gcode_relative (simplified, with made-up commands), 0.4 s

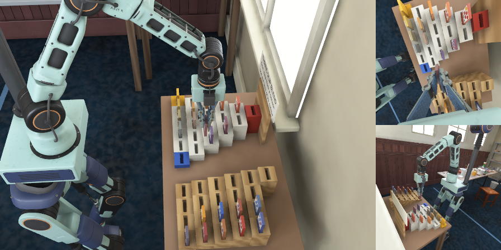R 497 59 199, 0 0 -100, 100 0 0, 8. Base. Camera 383 -730 1153, 4 63 -78, 100 -7 0

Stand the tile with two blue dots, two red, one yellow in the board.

G91 G1 X22.8 Y75.5 Z-9.4 A0.0 B0.0 C0.0 S0.0
